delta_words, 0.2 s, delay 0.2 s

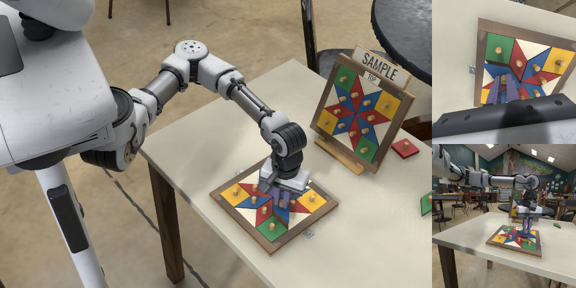R 149 1051 821, 0 100 -1, -89 0 45, 11. Base. Camera 1921, -1 71 70, 100 2 0

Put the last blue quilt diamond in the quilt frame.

R left 1 down 7 tipaway 0 close 11 B500500500
